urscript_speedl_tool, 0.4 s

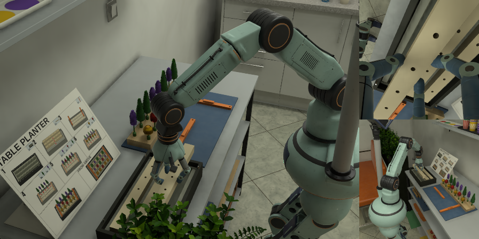R -32 844 871, 0 100 1, -94 0 34, 41, tips 0 -32 147, 23 14 146, -23 13 146. Base. Camera 981, 0 59 81, 100 0 0

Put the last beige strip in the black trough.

speedl(in_tool([0.037, -0.003, -0.001, 0.00, -0.01, -0.01]), a=5)
rq_move(207)
set_thumb([0.000, 0.000, 0.000])
set_index([0.000, 0.000, 0.000])
set_middle([0.000, 0.000, 0.000])
set_base([0.000, 0.000, 0.000])
